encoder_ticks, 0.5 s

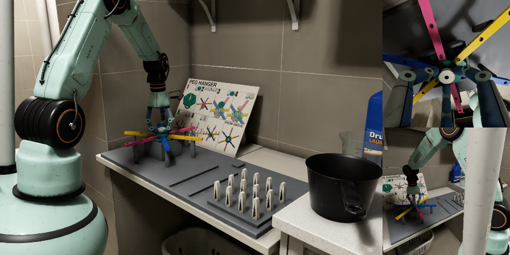R joints -24 23 102 -7 46 166, 441 191 125, 3 -1 -100, -75 -66 -2, 35, tips 0 -25 146, 22 13 146, -21 13 147. Torso joints 257. Base. Camera -288 -783 479, 65 71 -28, 73 -68 -2
1779,2305,3212,1973,2570,3942,35,0,-25,146,22,13,146,-21,13,147,257,0,0,2048

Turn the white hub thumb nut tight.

1781,2303,3215,1979,2566,3778,36,0,-25,146,23,13,146,-22,14,147,257,0,0,2048
